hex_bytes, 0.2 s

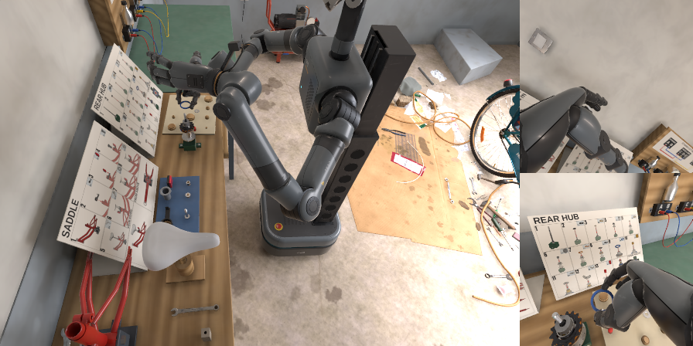R -245 788 946, -26 82 -51, -83 9 56, 24, tips 16 18 123, 26 73 125, 6 44 63, -14 42 57. L -190 433 696, -44 16 88, 90 8 44, 96, tips 17 13 122, 29 -106 123, 6 -107 125, -18 -107 121. Base. Camera 1754, 5 79 61, 100 -7 0

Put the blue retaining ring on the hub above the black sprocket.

9D969D7FF8367F97B2E7B800800800800800800800800800800800800800800800800800800000800800800800800800800800800800800800800800800
